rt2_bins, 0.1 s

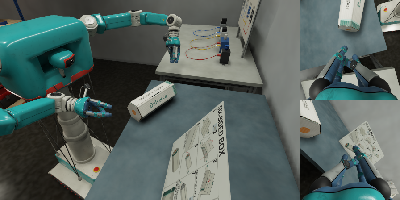R 470 -89 961, 91 40 -12, 41 -90 15, 0, tips 0 20 112, 18 0 131, 0 25 131, -18 0 131. L 518 432 982, 21 -44 -87, -80 -59 11, 0, tips 0 -20 113, 18 0 131, 0 -24 131, -18 0 131. Base. Camera 909 -472 1430, -42 68 -60, 86 51 -2

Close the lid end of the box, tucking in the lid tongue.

1 128 128 128 128 128 128 255 128 128 128 128 128 128 128 128 128 128 128 128 128 128 128 128 128 128 255 128 128 128 128 128 128 128 128 128 128 128 128 128 128 128
